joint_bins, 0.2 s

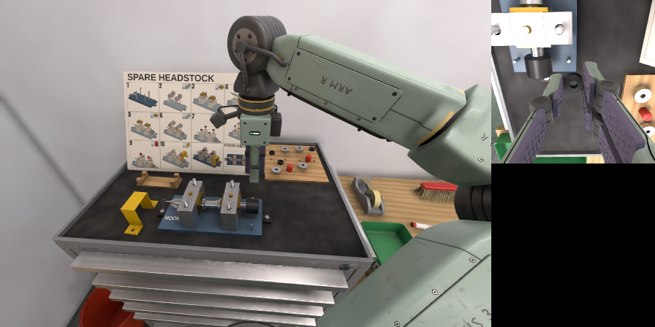R joints 67 118 -58 113 -51 105 -29, 573 8 1074, 1 -1 -100, 100 -1 1, 19. Torso joints 605. Base. Camera 242 6 1348, 79 5 -61, 7 -100 0

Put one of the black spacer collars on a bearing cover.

111 133 137 132 139 128 154 20 127 128 128 128
